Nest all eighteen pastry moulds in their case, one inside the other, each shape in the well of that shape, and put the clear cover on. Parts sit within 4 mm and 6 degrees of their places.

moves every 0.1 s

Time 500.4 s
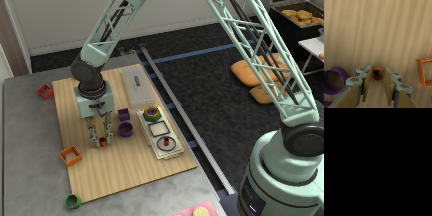C543 R444721444500600500406500467027e515543430

hold
R500492500
R503482500
R514471500
R527468499
R541475499
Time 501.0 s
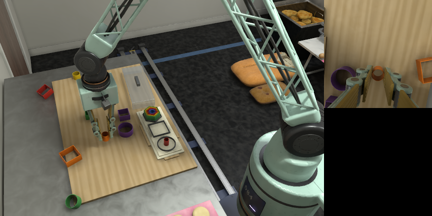C543 R450711443499600500406499466027e525536428

R550486499
R554495499
R556497499
R555500499
R555500499
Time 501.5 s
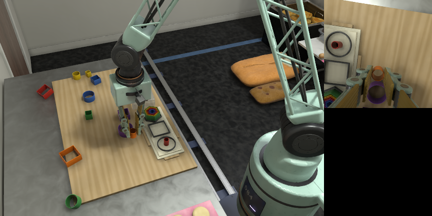C543 R477707442498600500406498467027e545525426

R554501499
R552501499
R545502499
R536503499
R525505500
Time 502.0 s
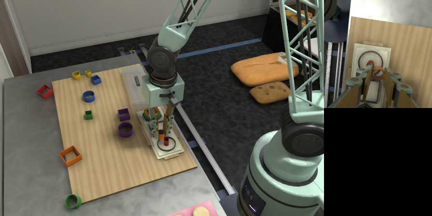C543 R502708440498600500406498467027e558520425

R514505500
R505503500
hold
R500500500
hold
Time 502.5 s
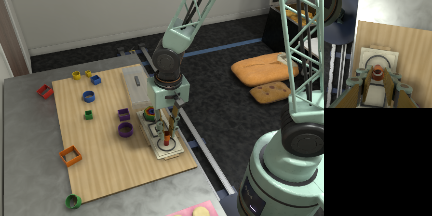C543 R506709440500600500406500466027e558520425

hold
R500503500
R500506500
R500511500
R501513500
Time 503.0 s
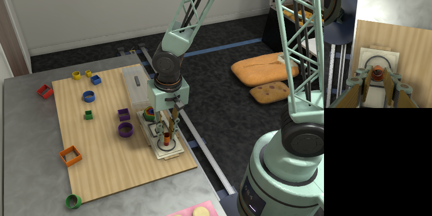C543 R506711440500600500406500467027e556521426

R500515500
R500514500
R500511500
R500507500
hold
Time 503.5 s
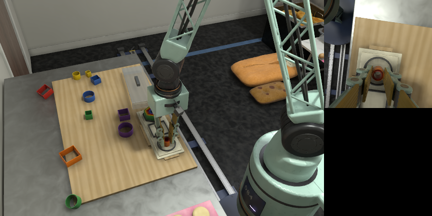C543 R506718440500600500406500467027e549524428

R500501500
hold
hold
R500500500
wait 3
R500500500500500500511
hold
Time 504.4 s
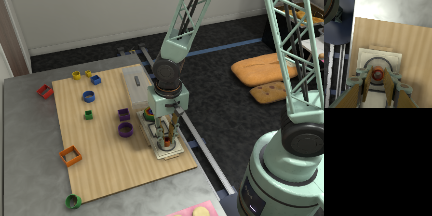C543 R506718440500600500406500467027e549524428

hold
hold
R500497500
R500488500
R494481505500500500508
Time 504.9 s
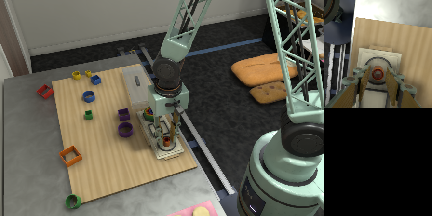C543 R506716440500600500406500467038e551523427

R482480518
R469485531
R462492538
R459497540
R458500541
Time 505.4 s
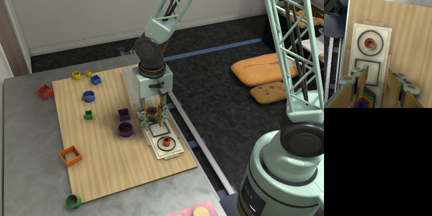C543 R493709453500600499406500466046e549524434

R458501541
R458502541
R458501541
R458500541
R458501541
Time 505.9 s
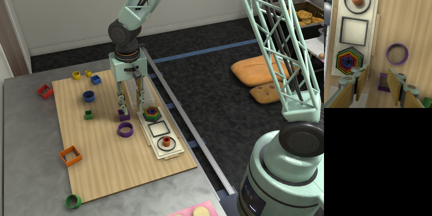C543 R470708477501600498406501466046e537533446

R458502542
R459502541
R458501541
R458501541
R458501541
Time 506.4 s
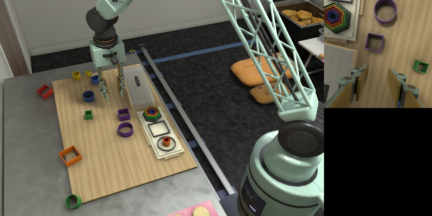C543 R449708499502600498406501466046e524544458

R459502541
R458502541
R458502541
R458502541
R458502541
